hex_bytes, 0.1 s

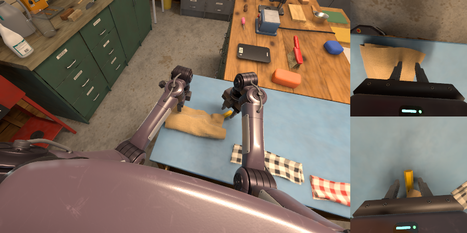R 265 603 390, 0 100 0, 50 0 -86, 50. L 28 604 425, 0 100 0, 28 0 96, 35. Base. Camera 1517, 0 86 52, 100 0 0

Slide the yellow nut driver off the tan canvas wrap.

80A7FE8468008008008B27FD80483F800800800B68800800800
